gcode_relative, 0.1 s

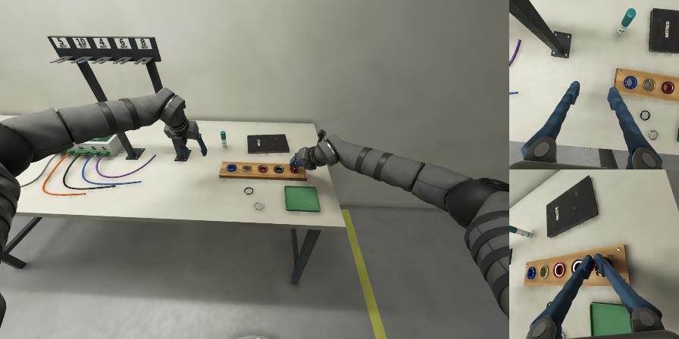R 754 -121 859, 58 33 -75, 8 -94 -34, 3. L 705 282 945, 38 0 -92, 0 -100 0, 60. Camera 102 5 1431, 72 5 -69, 7 -100 0

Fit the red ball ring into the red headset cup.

T1 G91 G1 X-1.7 Y14.0 Z5.8 A1.5 B0.0 C0.0 S0.0
